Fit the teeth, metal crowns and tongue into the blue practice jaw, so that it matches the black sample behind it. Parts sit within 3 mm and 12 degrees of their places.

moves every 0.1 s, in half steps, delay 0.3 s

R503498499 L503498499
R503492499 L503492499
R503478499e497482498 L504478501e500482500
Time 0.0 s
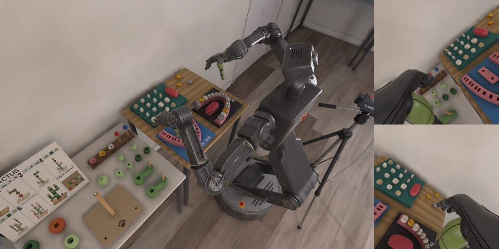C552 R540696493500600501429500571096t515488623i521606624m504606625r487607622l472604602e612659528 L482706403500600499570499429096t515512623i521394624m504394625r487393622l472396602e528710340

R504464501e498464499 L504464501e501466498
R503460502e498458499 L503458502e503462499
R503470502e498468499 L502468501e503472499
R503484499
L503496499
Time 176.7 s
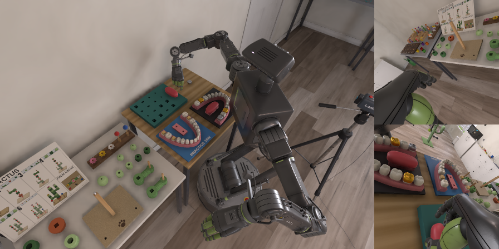C552 R490756531500600500511500401028t515517624i515576625m506543574r490540566l479539559e555690562 L532698299501600500598499518096t515512623i521394624m504394625r487393622l472396602e610701301

R491502552500566500500e549504502
R491510552500566500500
R491518549500566500500
R493528542500566500500
R495536533502564501500
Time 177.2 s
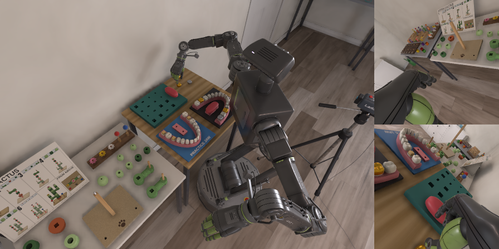C552 R488756545500600500451500413028t515517624i515576625m506543574r490540566l479539559e569691564 L532697299501600500598499518096t515512623i521394624m504394625r487393622l472396602e610701301

R496544519502550501500
R499542509499530502500
R499526502500514500500
hold
R498500499
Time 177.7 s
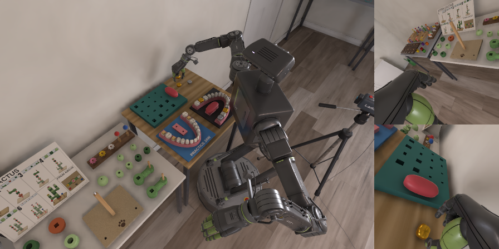C552 R487765556500600500412500453028t515517624i515576625m506543574r490540566l479539559e576690564 L532698299501600500598499518096t515512623i521394624m504394625r487393622l472396602e610701301

hold
R500502500500498500500t501501500i500499500
R502514497499494502500t501506499i501495499m500500499r500500499l500500499
R503526495499490502500t500501500i500499500m500500501r500500501l500499500
R501530498502492501500t500504500i500496500m500500499r500500499
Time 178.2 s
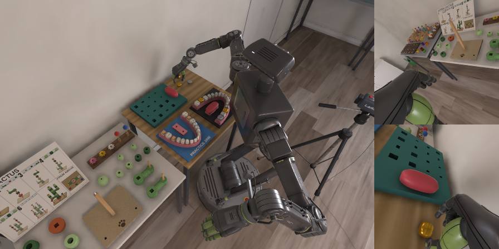C552 R487768556500600500409500458028t515517624i515576625m506543574r490540566l479539559e575690564 L532698299501600500598499518096t515512623i521394624m504394625r487393622l472396602e610701301

R500528500t499498500i499502500m500500501r500500501
R500518500t500499500l501500500
Ri500502500
hold
R501498498
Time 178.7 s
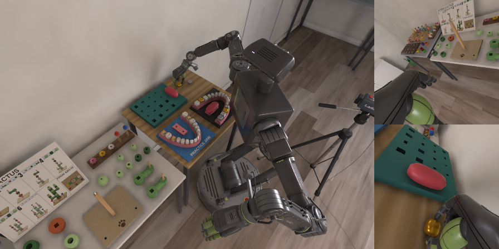C552 R487775555500600500411500454024t515520624i515573625m506543574r490540566l478539559e573691564 L532698299501600500598499518096t515512623i521394624m504394625r487393622l472396602e610701301

Rt500505500i500496500
hold
Ri500496500
Rt500504500i500496500
Rt500503500i500496500
Rt500503500i500496500
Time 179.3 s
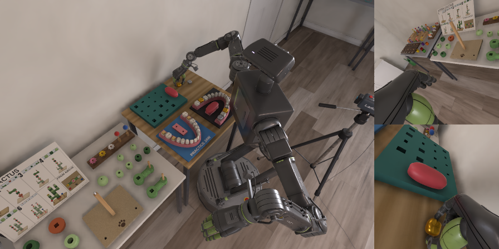C552 R487775555499600500411500454020t515523624i515572625m506543574r490540566l479539559e573691564 L532698299501600500598499518096t515512623i521394624m504394625r487393622l472396602e610701301

Rt500501500i500498500
Rt500506499i500494499m500500498r500500498l500500499
Rt501510497i501490497m500500497r500500497l500500497
Rt501511497i501489497m500500497l501500497
Rt501512497i502488497m500500497r500500497
Rm500500497r500500497l501501497
Rm500500497
Rm500500497r500500497
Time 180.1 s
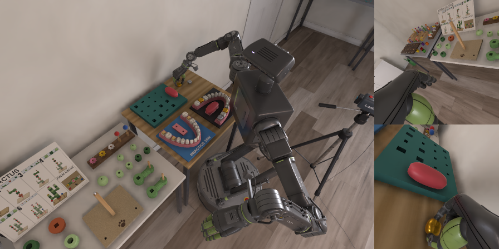C552 R487775555499600500411500454015t515526624i515568625m507543571r490540564l479539557e573691564 L532698299501600500598499518096t515512623i521394624m504394625r487393622l472396602e610701301

Rm500500497r500500497l500500498
R498494499
R498476499500498500500i501489498m500500497r500501497l500500498
R500456500500494500500
R501442496500474500500
